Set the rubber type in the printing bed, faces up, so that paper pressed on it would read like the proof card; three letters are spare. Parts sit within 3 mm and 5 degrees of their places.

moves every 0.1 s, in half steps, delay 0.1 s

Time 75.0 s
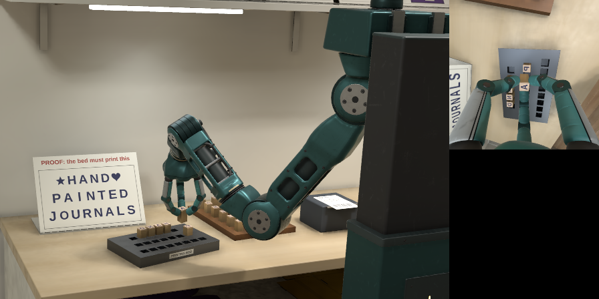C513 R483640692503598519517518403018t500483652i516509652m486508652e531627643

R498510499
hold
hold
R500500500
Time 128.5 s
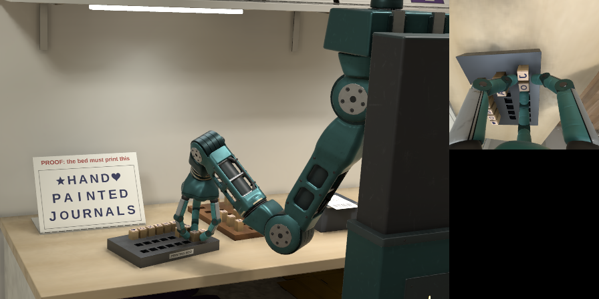C513 R491653685492600501508502400029t500478652i520511653m480511653e544634640

R500470500
R501460506500504500500
R509468536502520501500
R517480570505542503500
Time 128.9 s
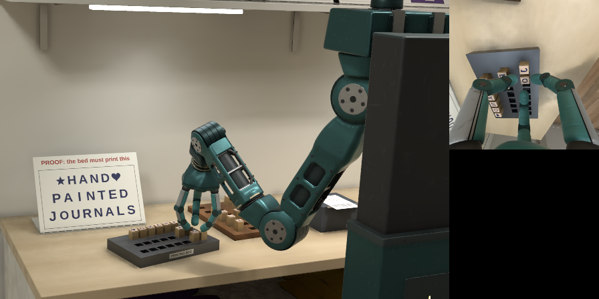C513 R491647687492600502506502400029t500478652i520511653m480511653e541633642

R522488601507566505500
R526488620510584507500t500501500i498499500m502499500
R524486629512592511500t500503499i495497498m505497498
R522486630516592516500t500501500i498499500m502499500
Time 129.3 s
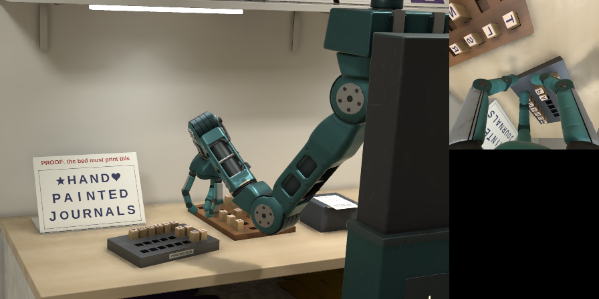C513 R496644709491599511455506411027t500478652i519511653m481511653e536627651

R516488631517588521500t500502499i496498498m503498498
R509492631517586529500t500499501i501501501m499501501
R503494624515586537500
R498498615513586548500t500499501
